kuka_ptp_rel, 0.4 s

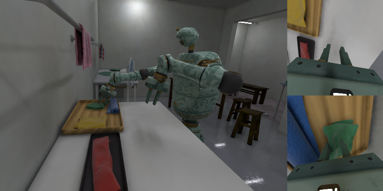R joints 79 0 -67 44 66 -82 -24, 707 -41 31, 47 2 -88, 88 1 47, 31. L joints 84 72 -66 126 117 -107 -4, 445 309 152, 26 -7 -96, -96 -1 -26, 31. Torso joints 298. Base. Camera 661 1030 386, -23 -94 -26, -97 22 6

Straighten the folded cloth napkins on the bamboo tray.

R: PTP_REL {A1 -0.22, A2 1.76, A3 0.23, A4 4.58, A5 0.33, A6 -2.60, A7 2.75}
R: GRIP(31.6)
